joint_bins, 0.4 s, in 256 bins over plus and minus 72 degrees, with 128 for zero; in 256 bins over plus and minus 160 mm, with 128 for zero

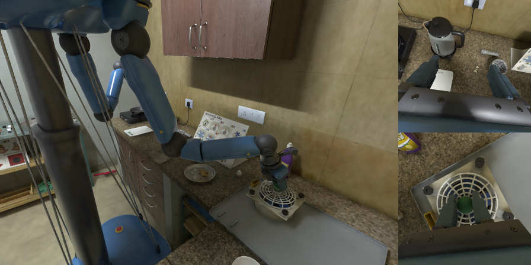R joints 61 15 88 16 -78 147, 393 -659 861, 44 -24 -87, -47 -88 0, 31. L joints 28 10 134 27 -104 158, 513 338 1087, 70 -12 -71, -16 -99 0, 94. Torso joints 696. Base. Camera -283 -775 1326, 73 57 -39, 63 -78 3

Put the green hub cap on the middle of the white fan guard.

128 128 126 128 130 127 58 128 128 128 128 128 128 255 128 128 128 128
